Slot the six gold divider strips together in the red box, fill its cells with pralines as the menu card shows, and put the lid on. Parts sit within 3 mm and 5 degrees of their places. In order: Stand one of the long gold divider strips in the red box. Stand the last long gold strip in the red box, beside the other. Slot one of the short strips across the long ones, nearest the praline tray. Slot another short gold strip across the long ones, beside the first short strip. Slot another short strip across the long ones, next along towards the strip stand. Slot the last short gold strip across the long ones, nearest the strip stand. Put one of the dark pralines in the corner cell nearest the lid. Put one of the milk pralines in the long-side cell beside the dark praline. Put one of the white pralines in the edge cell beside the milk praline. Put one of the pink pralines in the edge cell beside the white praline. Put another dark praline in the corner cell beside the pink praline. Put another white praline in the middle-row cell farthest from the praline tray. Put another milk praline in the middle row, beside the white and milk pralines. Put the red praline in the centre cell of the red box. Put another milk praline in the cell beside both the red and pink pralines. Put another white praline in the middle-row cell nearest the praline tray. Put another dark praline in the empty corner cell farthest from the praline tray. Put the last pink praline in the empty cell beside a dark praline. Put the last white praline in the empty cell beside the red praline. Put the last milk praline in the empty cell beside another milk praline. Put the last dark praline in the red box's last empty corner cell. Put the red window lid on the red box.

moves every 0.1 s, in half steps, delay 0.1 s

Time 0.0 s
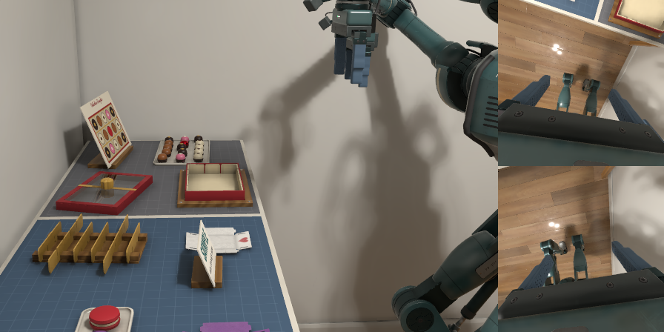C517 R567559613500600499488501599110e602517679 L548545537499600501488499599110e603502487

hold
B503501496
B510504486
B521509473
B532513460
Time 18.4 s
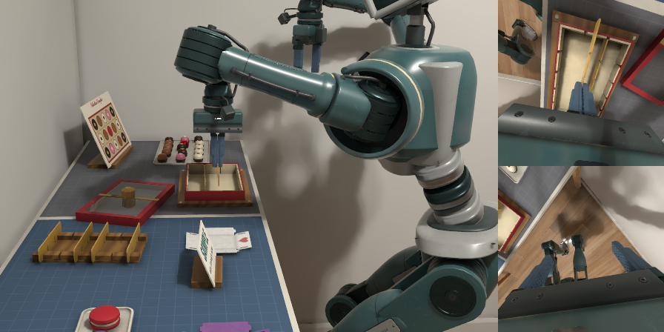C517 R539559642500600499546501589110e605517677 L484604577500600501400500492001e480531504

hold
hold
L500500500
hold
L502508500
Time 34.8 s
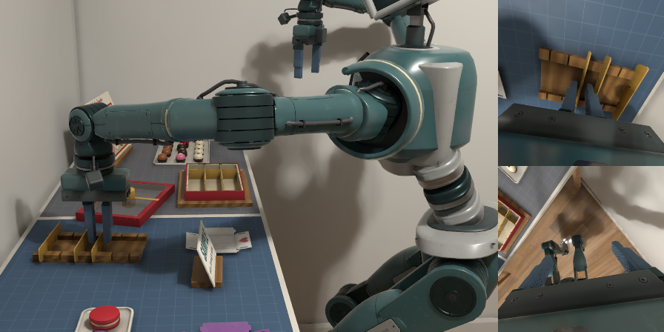C517 R539559642500600499546501589110e605517677 L434614492500600500400500499014e498547454

hold
hold
hold
L500472500
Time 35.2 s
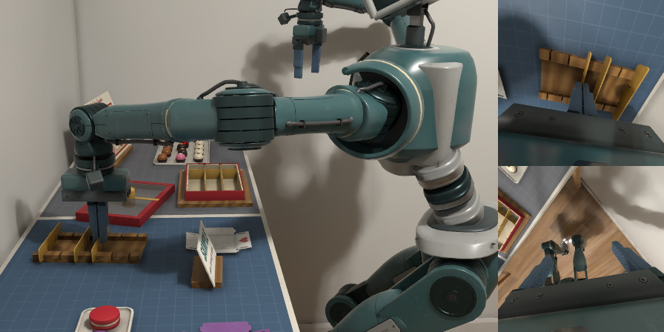C517 R539559642500600499546501589110e605517677 L434614492500600500400500499001e498547454

L503446506500504500500
L517444534500514500500
L533456562498526500500
L541470577498534500500
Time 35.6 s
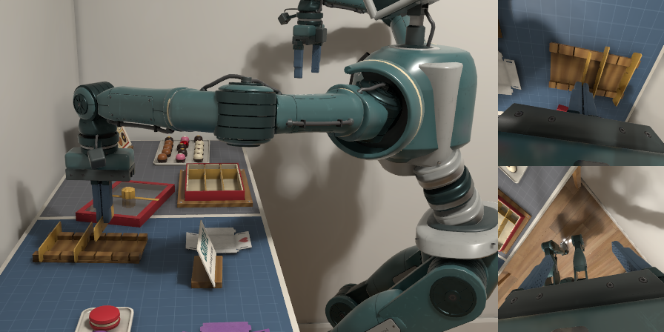C517 R539559642500600499546501589110e605517677 L436604497500600500400500506001e498545454

L541484579500534500500
L541494577502534500500e485480522
L540498575502536500500
L538498574500536500500
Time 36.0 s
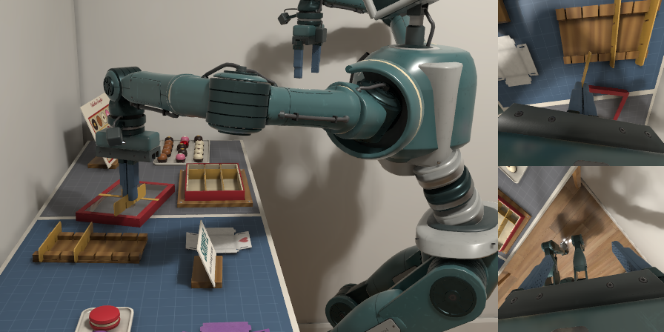C517 R539559642500600499546501589110e605517677 L445601514499600500405499532001e496542458

L536500570500534498500
L533500568500534498500
L535500568502534500500
L535500568502534500500
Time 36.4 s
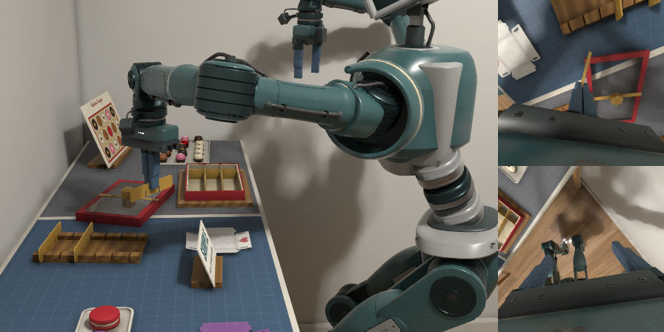C517 R539559642500600499546501589110e605517677 L453601530500600500417500557001e491539465

L535500566500534500500
L533500568500536500500e480482547
L533500568502536500500e482482547
L535500568502534500500e483484551
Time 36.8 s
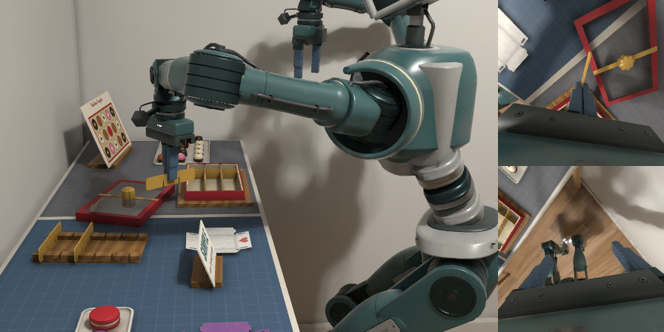C517 R539559642500600499546501589110e605517677 L460601545500600500436500577001e486536474

L538500570500534500500e481490557
L536500572500534500500e482492561
L536502574500536500500e484494563
L538504574500536500500e487494566
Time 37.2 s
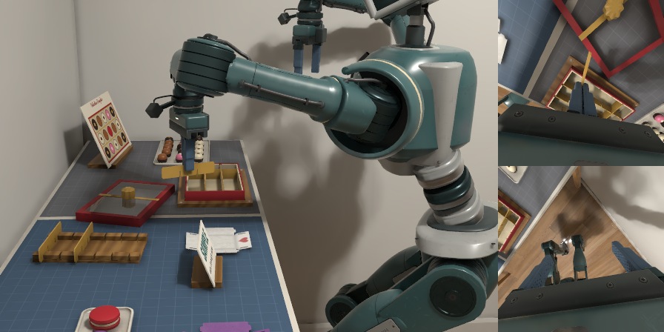C517 R539559642500600499546501589110e605517677 L468601561500600501458499591001e482533486

L541506577502534500500e489498570
L538512574502530498500e491502570
L533518564500528498500
L525518551500520500500
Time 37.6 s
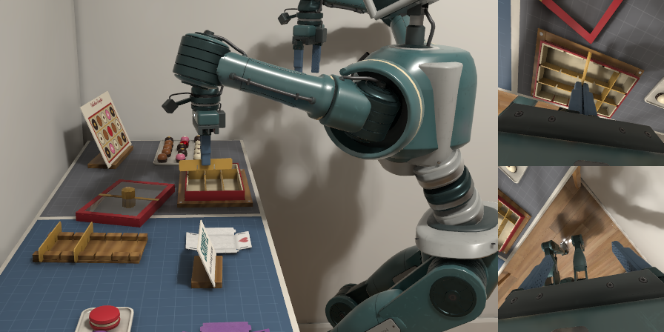C517 R539559642500600499546501589110e605517677 L477603578501600501482500598001e479533502

L519520536502514500500
L509512519502508500500
hold
hold
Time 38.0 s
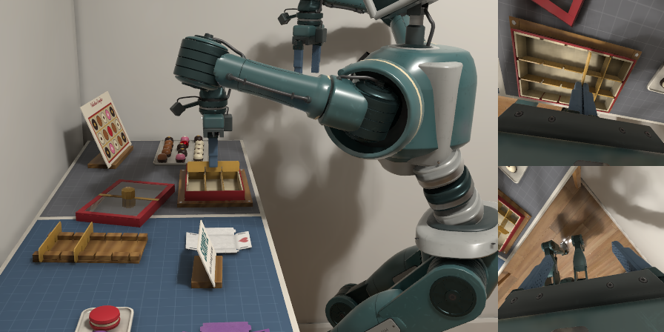C517 R539559642500600499546501589110e605517677 L480606584501600501492499600001e479535510

hold
L500508500
L500514500
L500516500
L500516500
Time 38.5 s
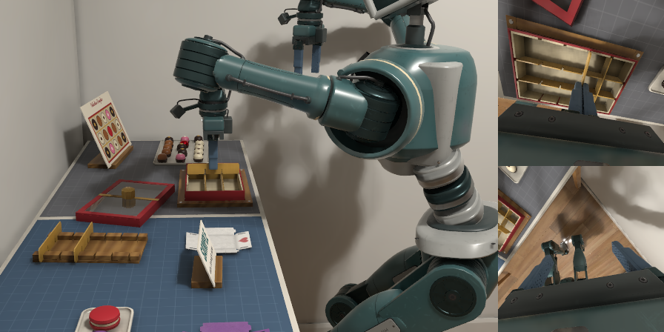C517 R539559642500600499546501589110e605517677 L480608584501600501491499600001e478536510

L500518500
L500520500
L500520500
L500518500
